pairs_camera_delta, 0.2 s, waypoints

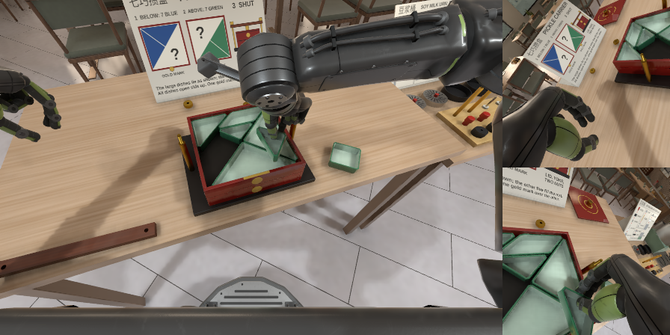R 53 -78 476, 0 59 81, 46 -72 52, 0, tips 15 39 124, 24 51 125, 7 53 125, -10 42 56, -22 41 51. L -367 -70 384, 0 57 82, -37 76 -53, 19, tips 15 -30 124, 24 -64 125, 7 -64 126, -10 -40 66, -22 -39 60. Base. Head 0 55. Camera 499, 0 -57 -82

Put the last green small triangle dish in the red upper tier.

R: position x=-52 y=+8 z=-5 rotation rx=-0.2 ry=-0.5 rz=-0.6 thumb thumb_x=+2 thumb_y=+15 thumb_z=-5 index index_x=-2 index_y=-7 index_z=-3 middle middle_x=-1 middle_y=-6 middle_z=-3 ring ring_x=+0 ring_y=+0 ring_z=+0 little little_x=+1 little_y=-1 little_z=+1 | L: position x=+0 y=+0 z=+0 rotation rx=+0.1 ry=+0.0 rz=+0.0 grip=-1 thumb thumb_x=+0 thumb_y=+0 thumb_z=+0 index index_x=+0 index_y=+0 index_z=+0 middle middle_x=+0 middle_y=-1 middle_z=+0 ring ring_x=+0 ring_y=+0 ring_z=+0 little little_x=+1 little_y=+0 little_z=+0 | base forward=+0 left=+0 turn_left=+0.0
